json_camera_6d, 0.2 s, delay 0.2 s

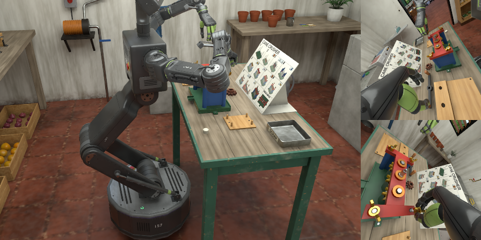R 226 -230 1602, 15 89 42, 35 -45 82, 10, tips 15 34 124, 24 59 125, 7 59 125, -10 43 55, -22 42 51. L 151 -491 1941, 0 87 50, -54 -42 73, 45, tips 15 -17 124, 24 -77 125, 6 -77 125, -10 -40 66, -21 -39 59. Base. Camera 1615, 0 -86 -50
{"right": {"position": [0.226, -0.230, 1.602], "rotation": [-0.922, -0.024, 0.386, 0.354, -0.450, 0.820], "gripper": 0.010, "thumb": [0.015, 0.034, 0.124], "index": [0.024, 0.059, 0.125], "middle": [0.007, 0.059, 0.125], "ring": [-0.010, 0.043, 0.055], "little": [-0.022, 0.042, 0.051]}, "left": {"position": [0.151, -0.491, 1.941], "rotation": [-0.841, 0.268, -0.470, -0.541, -0.424, 0.726], "gripper": 0.045, "thumb": [0.015, -0.017, 0.124], "index": [0.024, -0.077, 0.125], "middle": [0.006, -0.077, 0.125], "ring": [-0.010, -0.040, 0.066], "little": [-0.021, -0.039, 0.059]}, "base": [0.000, 0.000, 0.000]}

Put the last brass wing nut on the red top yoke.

{"right": {"position": [0.224, -0.225, 1.606], "rotation": [-0.924, -0.028, 0.382, 0.353, -0.452, 0.819], "gripper": 0.000, "thumb": [0.016, 0.050, 0.119], "index": [0.022, 0.053, 0.123], "middle": [0.006, 0.049, 0.121], "ring": [-0.011, 0.044, 0.055], "little": [-0.021, 0.041, 0.051]}, "left": {"position": [0.152, -0.490, 1.940], "rotation": [-0.841, 0.269, -0.470, -0.541, -0.424, 0.726], "gripper": 0.046, "thumb": [0.015, -0.016, 0.124], "index": [0.024, -0.077, 0.125], "middle": [0.006, -0.077, 0.125], "ring": [-0.010, -0.040, 0.066], "little": [-0.021, -0.040, 0.059]}, "base": [0.000, 0.000, 0.000]}
